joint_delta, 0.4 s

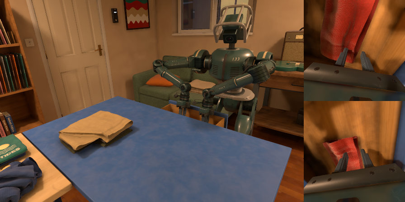R joints 88 52 -116 129 -121 69 -3, 363 -193 690, 20 -1 -98, -98 4 -20, 39. L joints 96 6 -121 105 78 -61 10, 379 -16 686, 16 0 -99, -99 5 -16, 39. Torso joints 244. Base. Camera 1421 423 1311, -71 -59 -37, -62 78 -6

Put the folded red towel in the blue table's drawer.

R473492491484469485508500 L479493487486480510504500 B500500500
